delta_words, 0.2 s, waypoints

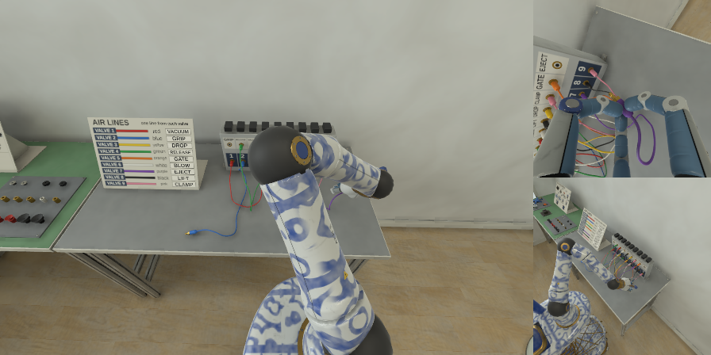R 280 596 509, 4 76 65, -5 65 -76, 7, tips 0 -8 127, 13 5 133, -12 5 133. Base. Head 0 48. Camera 1593, 0 74 67, 100 0 0

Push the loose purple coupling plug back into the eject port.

R left 16 up 17 away 35 tipaway 4 ccw 1 close 7t500502500i487494490m513494490
